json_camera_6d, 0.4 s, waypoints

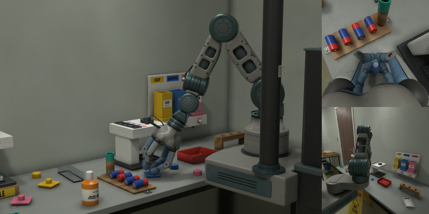R -42 208 1734, -54 84 3, 43 25 86, 17, tips 0 -9 158, 11 0 158, 0 27 156, -24 0 157. Base. Camera 528, -1 -99 -16
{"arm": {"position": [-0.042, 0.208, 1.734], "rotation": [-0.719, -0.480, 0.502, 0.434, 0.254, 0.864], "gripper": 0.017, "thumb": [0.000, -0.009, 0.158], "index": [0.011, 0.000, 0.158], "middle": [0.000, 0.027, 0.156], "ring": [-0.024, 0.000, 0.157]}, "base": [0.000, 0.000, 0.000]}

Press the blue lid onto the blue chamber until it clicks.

{"arm": {"position": [-0.043, 0.204, 1.734], "rotation": [-0.719, -0.481, 0.502, 0.433, 0.255, 0.864], "gripper": 0.002, "thumb": [0.000, -0.005, 0.156], "index": [0.003, 0.000, 0.155], "middle": [0.000, 0.022, 0.156], "ring": [-0.019, 0.000, 0.155]}, "base": [0.000, 0.000, 0.000]}
